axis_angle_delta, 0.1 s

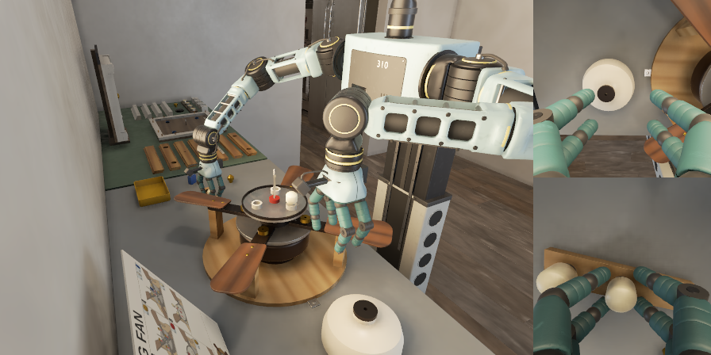R 465 -375 16, 0 0 -100, 25 -97 0, 22, tips 19 -19 131, 19 19 131, -19 19 131, -19 -19 131. L 416 281 260, 0 0 -100, -1 -100 0, 55, tips 19 36 131, 19 -35 131, -19 -35 131, -19 36 130. Base. Camera 746 686 631, -38 -80 -46, -90 43 -1

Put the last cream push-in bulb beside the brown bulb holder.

right position: 0.0 0.1 2.9; rotation: 0.71 0.03 -0.71 0.4; gripper: 2.2; thumb: 0.0 0.0 0.0; index: 0.0 0.0 0.0; middle: 0.0 0.0 0.0; ring: 0.0 0.0 0.0
left position: 0.0 0.0 0.0; rotation: -1.00 -0.05 -0.02 0.1; gripper: 5.5; thumb: 0.0 0.0 0.0; index: 0.0 0.0 0.0; middle: 0.0 0.0 0.0; ring: 0.0 0.0 0.0
base: 0.0 0.0 0.0
